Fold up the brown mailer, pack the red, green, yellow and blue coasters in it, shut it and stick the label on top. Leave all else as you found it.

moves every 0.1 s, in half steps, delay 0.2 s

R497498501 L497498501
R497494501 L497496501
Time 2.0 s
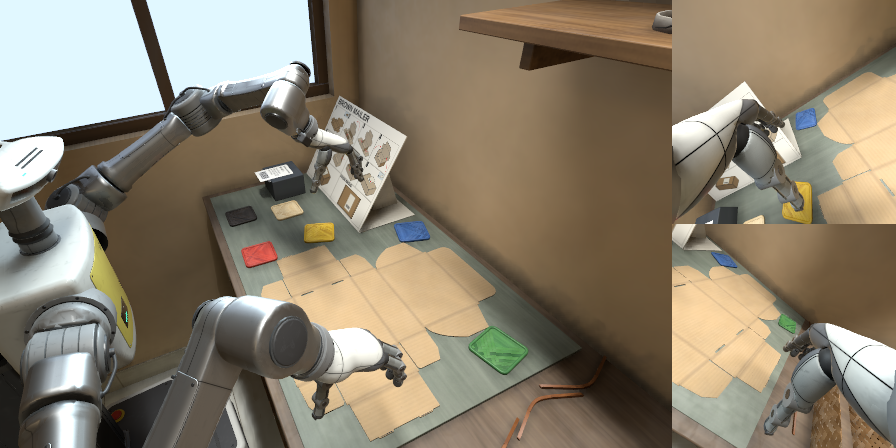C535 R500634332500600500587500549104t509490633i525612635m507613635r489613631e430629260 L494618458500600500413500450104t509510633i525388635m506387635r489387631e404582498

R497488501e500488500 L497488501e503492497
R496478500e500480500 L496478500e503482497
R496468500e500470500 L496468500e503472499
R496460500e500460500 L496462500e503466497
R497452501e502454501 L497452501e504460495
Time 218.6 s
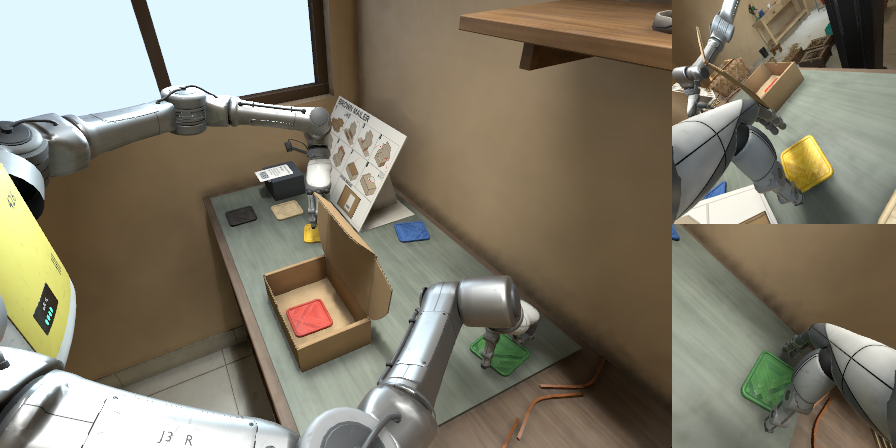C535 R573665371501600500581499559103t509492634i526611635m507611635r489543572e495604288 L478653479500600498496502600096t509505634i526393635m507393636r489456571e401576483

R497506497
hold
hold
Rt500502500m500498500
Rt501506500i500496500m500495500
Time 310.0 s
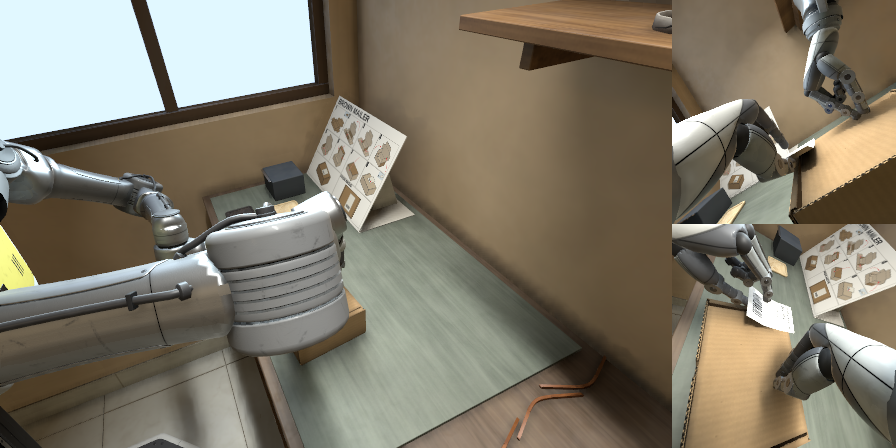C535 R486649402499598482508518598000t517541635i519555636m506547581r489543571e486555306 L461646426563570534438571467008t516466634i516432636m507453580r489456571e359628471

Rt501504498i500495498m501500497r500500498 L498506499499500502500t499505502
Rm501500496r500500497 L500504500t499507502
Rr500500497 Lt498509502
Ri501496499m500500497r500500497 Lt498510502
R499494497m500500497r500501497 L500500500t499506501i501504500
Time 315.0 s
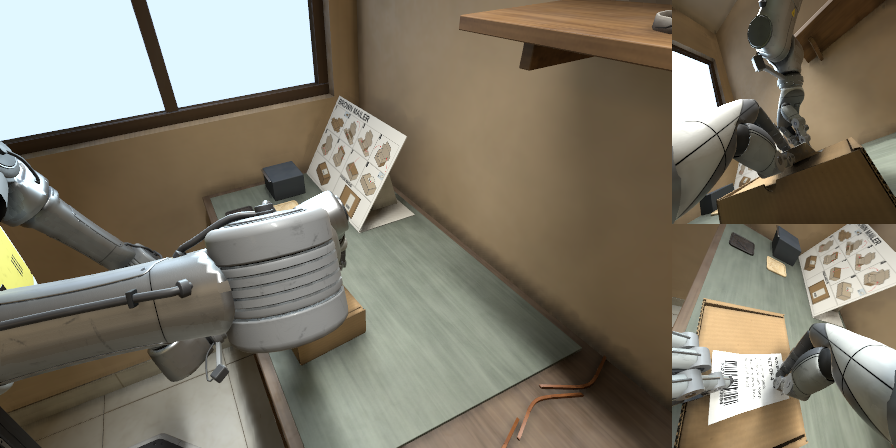C535 R487649402499599483508517598000t517541634i519553635m507547574r489544566e486555307 L468646392573546551472588461000t517459633i519447634m507452568r488453560e369655427

hold
Rt500503498 Lt501491497i501509497
Ri501501500 Lt500497499i500503499
Lt500501500i500500499
Ri500501500 Li500499500
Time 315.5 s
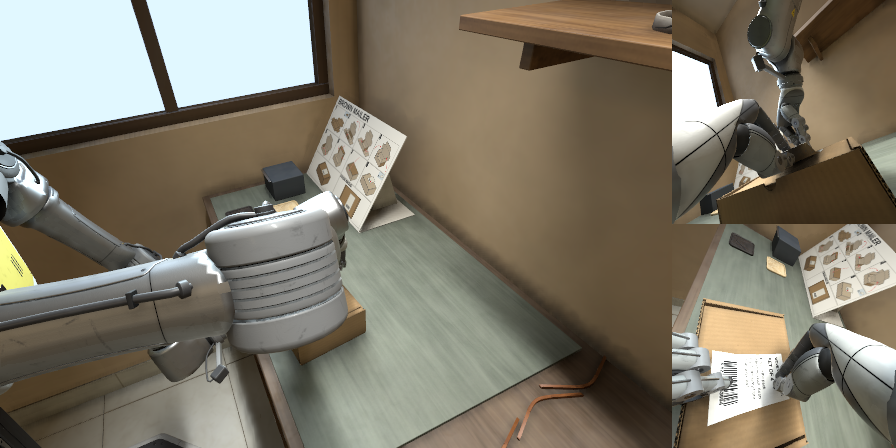C535 R487649402499599483508517598000t517540634i519552635m507547574r489544566e486555307 L468647392573546551471588461000t517459633i519447634m507452568r488453560e369655427

Lt500501500i500499500
Lt500501500i500499500
Lt500503500i500497500
Lt499507500i499491500m500500502r500501503
Lt498513500i498485501m500503505r500501505
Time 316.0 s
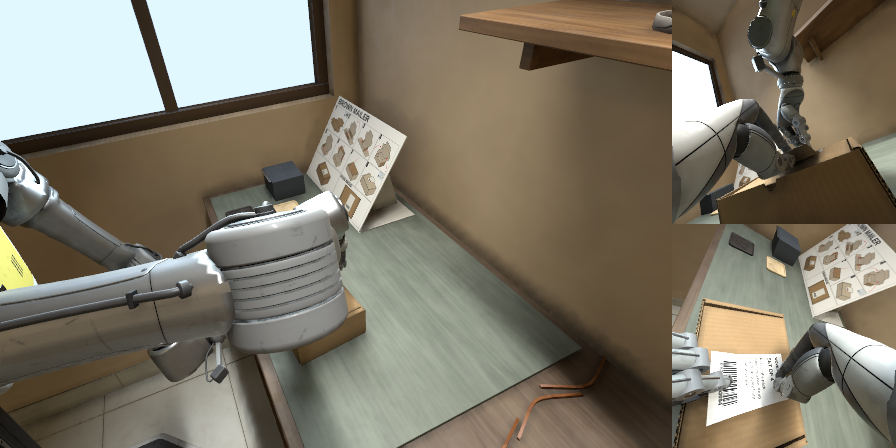C535 R487649403499599483508517598000t517540633i519553634m507547574r489544566e486555307 L468647392573546550471588461000t517461633i519446634m507452568r488453560e369655427

Lt497515500i498485501m500500506r500501506
Lt498514500m500502506r500501506
Ri500501500 Lt498514501m500500507r501501505
Lt498514501m500500506r501502504
L496502499t498514501
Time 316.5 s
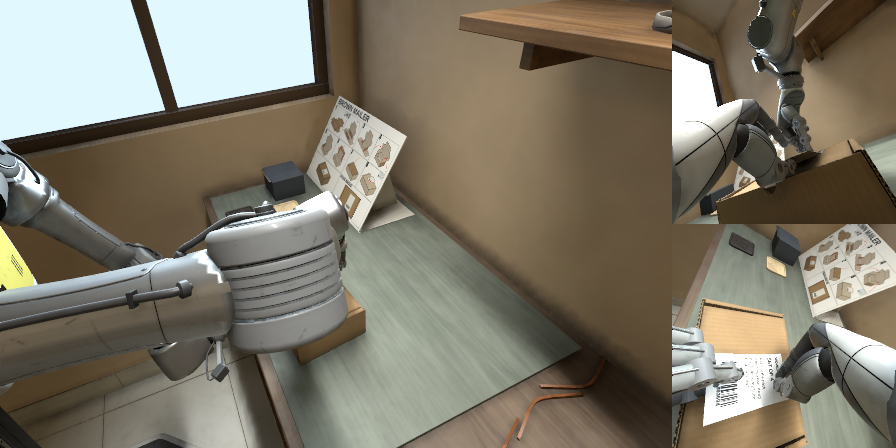C535 R487649403499599483508517598000t517540633i519552634m507547574r489544566e486555307 L468646392573546550472588461012t515469633i517429635m507453575r489455568e369655427

L496502499t498515501
Rt500503499i500501501 L495500496r500500501
L491498495t498514501
L485494490t498514501
L475492486t498512501
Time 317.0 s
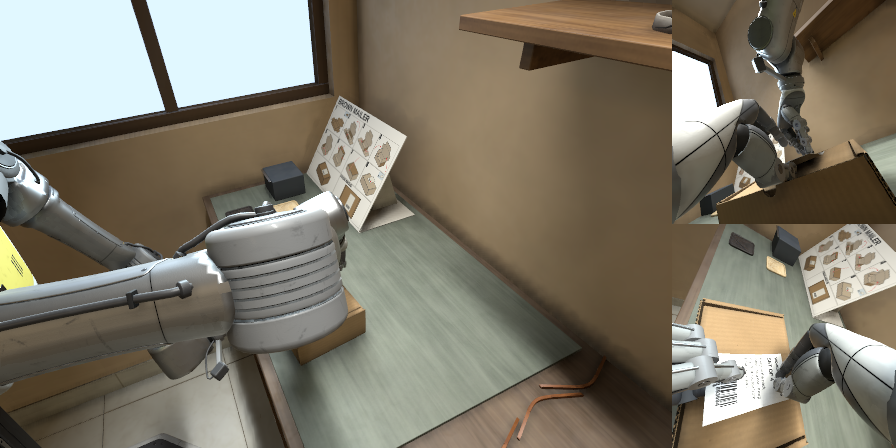C535 R487649403499599483508517598000t517540633i519552634m507547574r489544566e486555307 L468645392573546550471587461017t515474633i517428635m507453580r489456571e370655427

Rt501503499i500504501 L470490482e493502497
L469490482t499507500e493502495
L470490484t499504500e492504493
L472492485t500501500e490506492
L480494490t501496500
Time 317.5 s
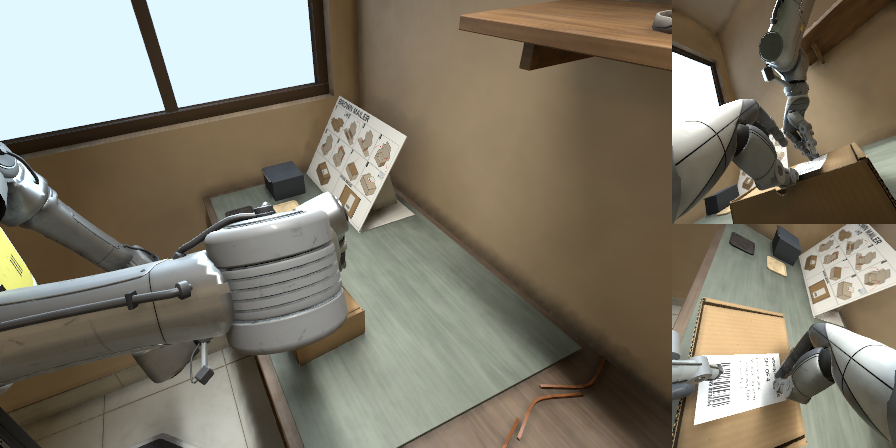C535 R487649402499598483508517598000t517539633i520552634m507547574r489544566e486555307 L463643388573546550471588461026t513482634i517428635m507453580r489456571e368656426

Lt502491500
Lt502490500
Lt501492500
L499498502t501495500
L493490523
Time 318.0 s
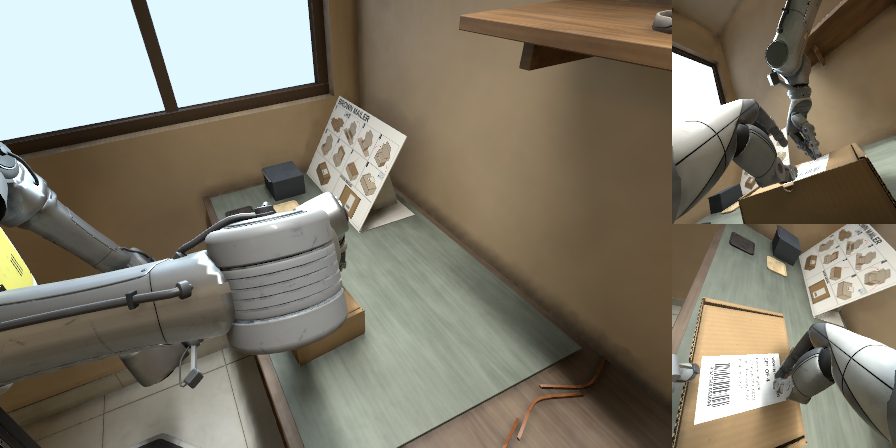C535 R487649402499598483508517598000t517539633i520552634m507547574r489544566e486555307 L460642387573546550471588461018t514475634i517428635m507453580r489456571e366657425

L486482548499502502500
L487480568502506507500
L492480576503510510500e481466589
L498482583503514514500e482452604
L503486587502518518500e479440612
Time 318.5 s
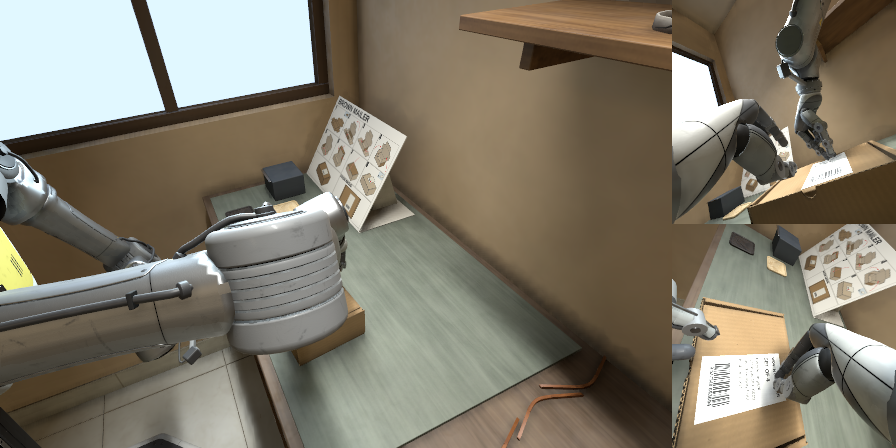C535 R487649402499598483508517598000t517539633i520552634m507547574r489544566e486555307 L458639397573548549467587463015t515472634i517428635m507453580r489456571e363655434

L508492585501518520500e480432608
L512498580501516520500e485428595
L515506566497512520500
L518514554493506519500
L517520539494502515500
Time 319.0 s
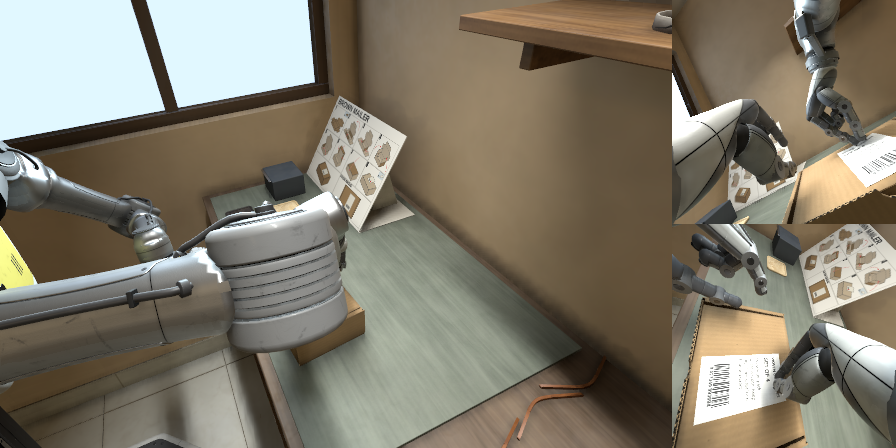C535 R487649402499598483508517598000t517539633i520551634m507547574r489544566e486555307 L460638419571559539448580470015t515471634i517428635m507453580r489456571e358639461

L514526525496502511500
Rt501502499 L508528512
Ri500504501 L501524503
R501506498 L499516497499500502500
R503504499
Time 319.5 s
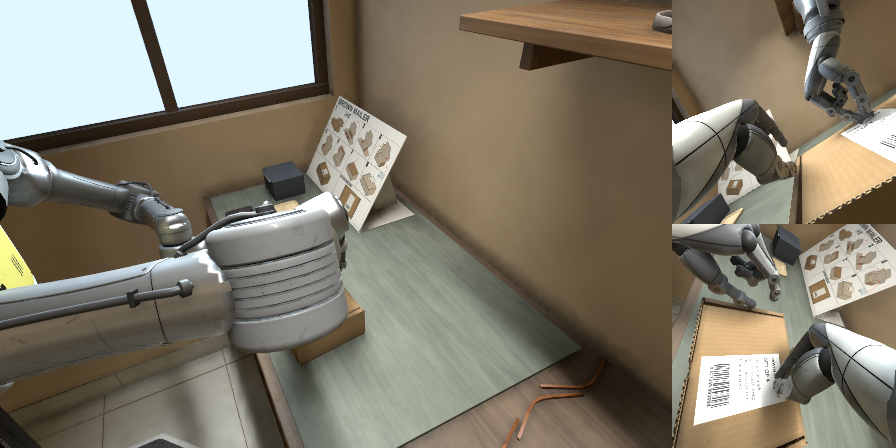C535 R487649402499598483508517598000t517539633i520551634m507547574r489544566e486555307 L464645427565568534440573468015t515471634i517428635m507453580r489456571e356632469

R506504500
R507504503 Lt499503500
Lt499504500
hold
Ri499505502 Lt499505501
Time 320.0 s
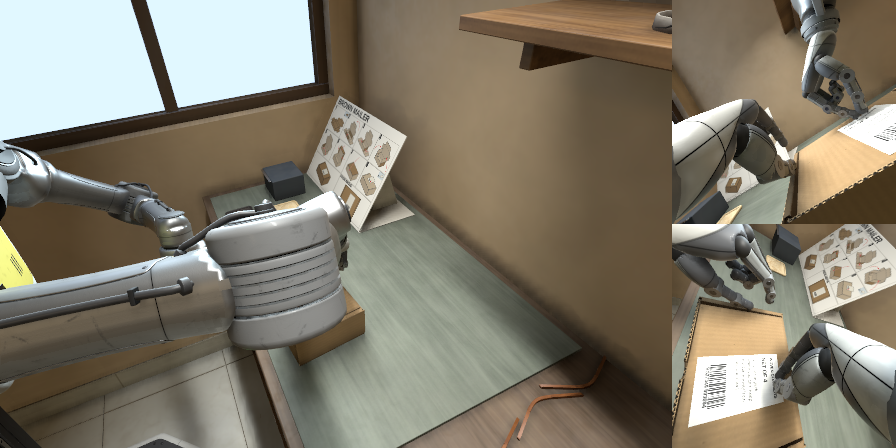C535 R488649403498598482508518598000t517538633i520551633m507547574r489544566e485555308 L463646426564568534439573468012t515469634i517428635m507453580r489456571e356632468

Lt499506501
hold
Lt499506501
Lt499507501
R501504496
hold
Lt499508502
hold
hold
Lt499509501
hold
hold
Lt498510501
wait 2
Lt498510502
hold
Lt498511502
hold
L498504499
R493502491 L498506499
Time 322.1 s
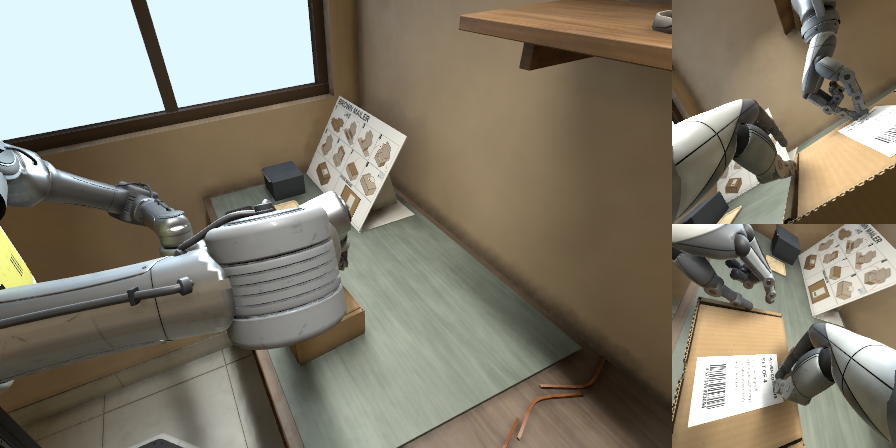C535 R488649403498598483508517598000t517538633i520551633m507547574r489544566e486555308 L463645426565568534440573468013t515470635i517428635m507453580r489456571e356632468

R484502485 L498510499t498512501
R468504477
R456506470t502512496i502492497e503500475 L500510500
R449506465500500500500t505524489i504480489m500500499r500500499 Lt498515501
R449506465t506528486i505475485m500500497r500501497
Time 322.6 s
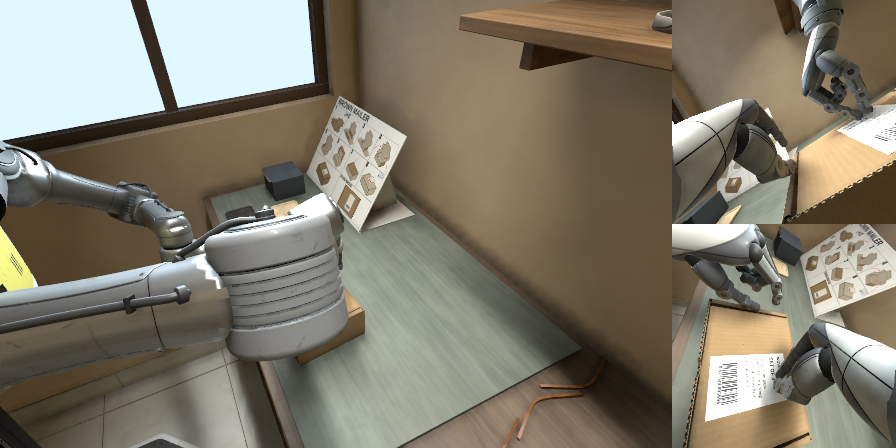C535 R484649400499598483508517598000t517540633i519554634m507547574r489544566e486555306 L463646426565568534440573468012t515468634i517428635m507453580r489456571e356633468

R450504468t504518492i503484492m500500497 Lt497516501
R450504468t502509496i503493497m500500497r500501497 Lt497517502
R448506467t500500499i501502501m500500497r500501497
R449506470t500497500i501505502m500500497 Lt497517502
R459506489i499505502m500501499r499500500 Lt497518502
